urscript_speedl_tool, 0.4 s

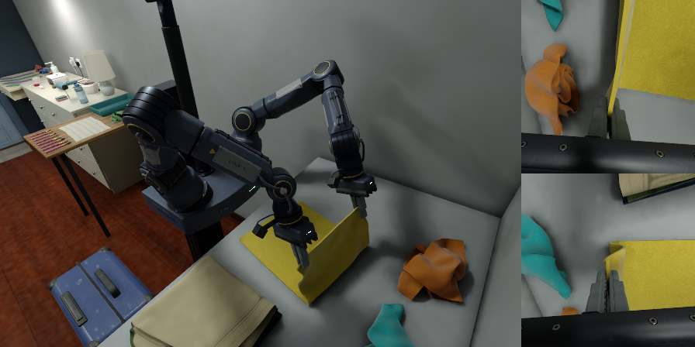R 62 612 458, 22 94 -27, -61 35 71, 3. L 258 612 621, 24 92 -31, -58 39 72, 3. Base. Camera 1600, -4 58 81, 100 8 0

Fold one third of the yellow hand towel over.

speedl(in_tool([-0.008, 0.107, 0.044, -0.14, -0.02, -0.10]), a=5) # right
rq_move(243) # right
speedl(in_tool([-0.006, 0.091, 0.046, -0.05, -0.01, -0.02]), a=5) # left
rq_move(255) # left
set_base([0.000, 0.000, 0.000])
